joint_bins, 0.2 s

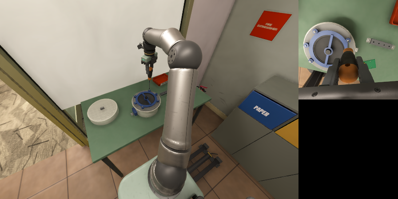R joints 43 33 32 74 -17 78 -32, 576 -228 301, 1 0 -100, 35 -94 1, 31. Torso joints 511. Base. Camera 2 110 723, 59 -34 -73, -50 -86 0

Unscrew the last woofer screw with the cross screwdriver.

117 125 110 128 138 127 214 49 128 128 128 128
